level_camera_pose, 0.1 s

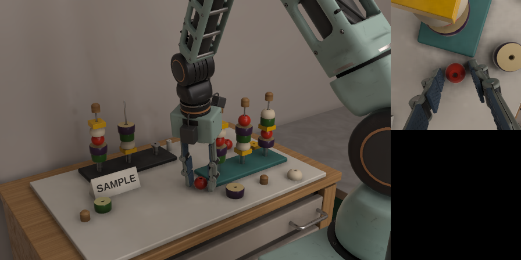R 13 479 886, 6 98 16, 91 1 -41, 43. Base. Camera 517, 0 37 93, 100 0 0
R503620471506598516591501459043 B500500500

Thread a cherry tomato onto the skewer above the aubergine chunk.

R503620471506598516591501459032
